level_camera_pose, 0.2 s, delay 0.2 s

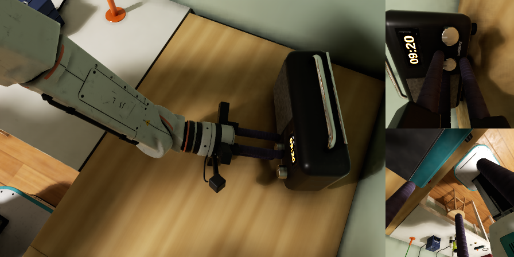R -406 344 -145, 0 100 0, -46 0 -89, 116. L 146 557 207, 98 20 -9, -22 94 -25, 33. Camera 1463, -3 91 42, 100 4 0
R399586214500600500454500411116 L536639302598520491478594475033

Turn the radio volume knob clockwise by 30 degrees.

L536639302598520492479595478019
